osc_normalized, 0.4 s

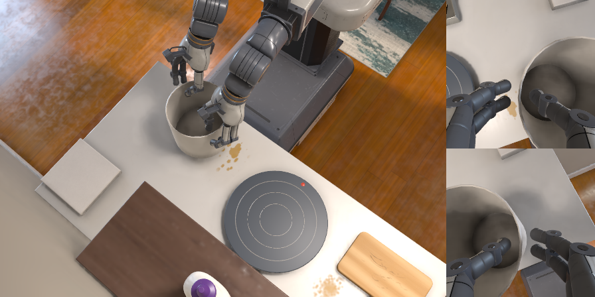R 512 49 143, 42 -8 -90, -34 -94 -8, 24, tips 0 -21 145, 12 20 146, -12 20 146. L 567 188 144, 38 -14 -91, -35 -94 -1, 23, tips 0 20 145, 12 -20 146, -12 -20 146. Camera 857 511 1177, -25 -25 -94, -63 78 -5

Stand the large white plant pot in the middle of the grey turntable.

[-0.002, -0.001, -0.067, 0.000, 0.000, 0.000, 0.81, 0.000, 0.031, 0.000, 0.000, -0.029, 0.000, 0.000, -0.029, 0.000, -0.002, -0.001, -0.068, 0.000, 0.000, 0.000, 0.83, 0.000, -0.031, 0.000, 0.000, 0.029, 0.000, 0.000, 0.029, 0.000]
